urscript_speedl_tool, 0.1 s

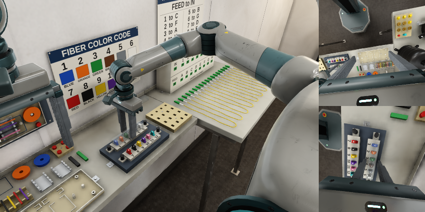R -121 579 666, 0 100 0, -77 0 64, 42. L -230 310 277, 0 100 0, -65 0 -76, 128. Base. Camera 627, 0 56 83, 100 0 0

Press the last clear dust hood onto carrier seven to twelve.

speedl(in_tool([-0.083, 0.051, -0.071, -0.04, 0.05, 0.09]), a=5) # right
rq_move(171) # right
speedl(in_tool([0.000, 0.000, 0.000, 0.00, 0.00, 0.00]), a=5) # left
rq_move(0) # left
set_base([0.000, 0.000, 0.00])
